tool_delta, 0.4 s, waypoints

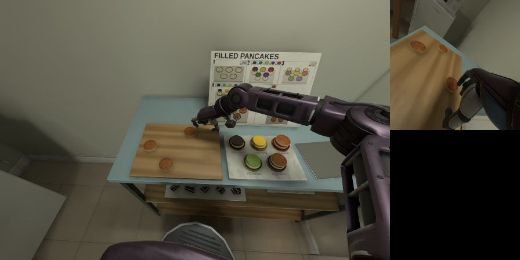R 39 438 363, 0 100 -1, -94 0 34, 35, tips 12 7 93, 13 72 94, 5 36 62, -8 34 55, -18 33 50. Base. Camera 507, 0 78 63, 100 0 0

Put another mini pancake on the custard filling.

R495563529500499500501t500500500i500500500m500500500l500500500 B500500500
